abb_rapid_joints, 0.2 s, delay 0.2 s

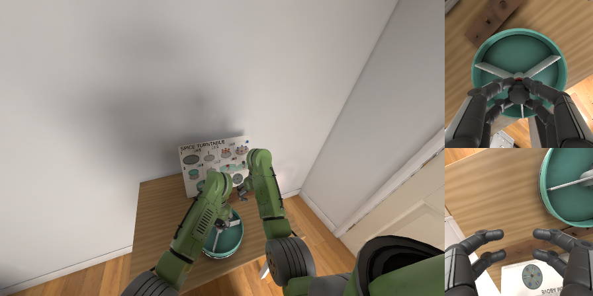R joints 6 -16 84 44 120 148 33, 500 -240 118, 0 0 -100, 17 99 0, 42, tips 19 -29 130, 18 29 131, -18 29 131, -18 -29 131. L joints -38 -16 96 24 131 132 -133, 420 -67 111, 0 0 -100, -54 -84 0, 11, tips 19 13 145, 18 -14 145, -18 -13 145, -18 13 145. Torso joints 739. Base. Camera 118 -19 749, 77 -16 -61, -20 -98 0
T_ROB_R: MoveAbsJ [5.8,-15.6,84.1,44.4,119.6,148.3,33.4], vmax, fine, tool0;
T_ROB_R: g_MoveTo 42.2;
T_ROB_R: Set_thumb [18.5,-29.4,130.4];
T_ROB_R: Set_index [18.4,28.8,130.5];
T_ROB_R: Set_middle [-18.4,29.1,130.7];
T_ROB_R: Set_ring [-18.4,-28.7,130.6];
T_ROB_L: MoveAbsJ [-38.1,-16.1,96.4,24.3,131.3,132.2,-133.2], vmax, fine, tool0;
T_ROB_L: g_MoveTo 10.7;
T_ROB_L: Set_thumb [19.4,12.7,145.0];
T_ROB_L: Set_index [18.4,-14.0,145.2];
T_ROB_L: Set_middle [-18.4,-13.3,145.3];
T_ROB_L: Set_ring [-18.4,13.3,145.1];
Set_torso [739.0];
Set_base [0.0,0.0,0.0];

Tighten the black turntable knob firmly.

T_ROB_R: g_MoveTo 42.4;
T_ROB_R: Set_thumb [18.5,-29.3,130.4];
T_ROB_R: Set_index [18.4,28.6,130.8];
T_ROB_R: Set_middle [-18.4,29.2,130.6];
T_ROB_R: Set_ring [-18.4,-28.2,130.5];
T_ROB_L: MoveAbsJ [-38.1,-15.9,96.4,24.1,131.3,132.2,-168.5], vmax, fine, tool0;
T_ROB_L: g_MoveTo 13.5;
T_ROB_L: Set_thumb [19.3,13.9,145.1];
T_ROB_L: Set_index [18.4,-15.5,145.4];
T_ROB_L: Set_middle [-18.4,-14.8,145.6];
T_ROB_L: Set_ring [-18.4,14.4,145.1];
